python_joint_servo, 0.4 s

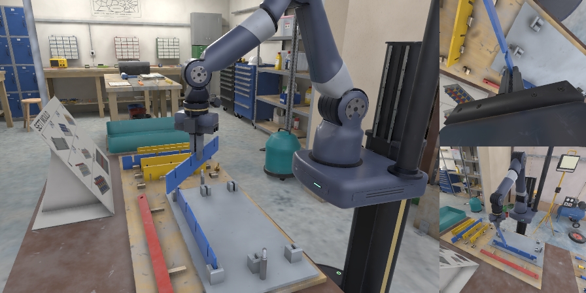R joints 1 35 89 -1 56 -54, 510 -8 144, 1 -1 -100, -80 60 -1, 4. Torso joints 531. Base. Camera 664 752 434, -26 -91 -32, -96 28 1
arm.servo_j([0.015, 0.617, 1.548, -0.010, 0.971, -0.943])
arm.gripper.move(0.004)
torso.move(0.531)
base.move(0.000, 0.000, 0.000)

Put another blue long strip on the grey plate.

arm.servo_j([-0.141, 0.591, 1.590, -0.001, 0.954, -1.090])
arm.gripper.move(0.000)
